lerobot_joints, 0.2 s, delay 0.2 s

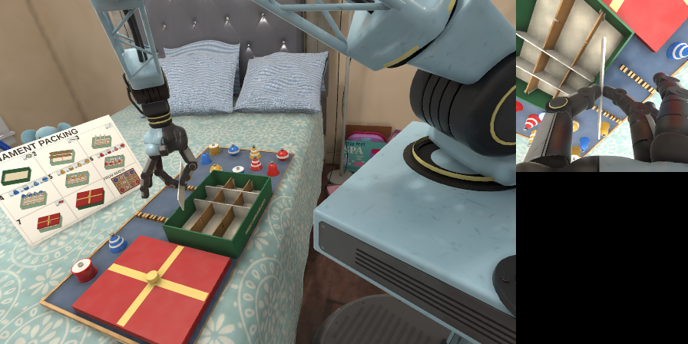R joints -51 52 -47 105 -127 -51 100, 675 199 148, -4 3 -100, 56 83 1, 0, tips 0 -12 175, 30 95 176, 0 8 177, -30 95 176. Torso joints 474. Base. Camera 9 462 570, 64 -55 -54, -70 -70 -12
{"j1.pos": -51.0, "j2.pos": 51.8, "j3.pos": -47.4, "j4.pos": 104.9, "j5.pos": -127.4, "j6.pos": -50.6, "j7.pos": 99.9, "grip.pos": 0, "thumb_x.pos": 0.0, "thumb_y.pos": -11.8, "thumb_z.pos": 174.8, "index_x.pos": 30.3, "index_y.pos": 94.8, "index_z.pos": 175.7, "middle_x.pos": 0.0, "middle_y.pos": 8.0, "middle_z.pos": 177.0, "ring_x.pos": -30.3, "ring_y.pos": 95.3, "ring_z.pos": 176.2, "t1.pos": 474.0, "forward.pos": 0.0, "left.pos": 0.0, "turn_left.pos": 0.0}

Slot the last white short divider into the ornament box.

{"j1.pos": -50.9, "j2.pos": 46.8, "j3.pos": -43.6, "j4.pos": 111.8, "j5.pos": -128.9, "j6.pos": -44.5, "j7.pos": 82.7, "grip.pos": 0, "thumb_x.pos": 0.0, "thumb_y.pos": 5.8, "thumb_z.pos": 166.0, "index_x.pos": 30.3, "index_y.pos": 94.4, "index_z.pos": 175.9, "middle_x.pos": 0.0, "middle_y.pos": -18.9, "middle_z.pos": 162.0, "ring_x.pos": -30.3, "ring_y.pos": 95.1, "ring_z.pos": 176.3, "t1.pos": 473.1, "forward.pos": 0.0, "left.pos": 0.0, "turn_left.pos": 0.0}
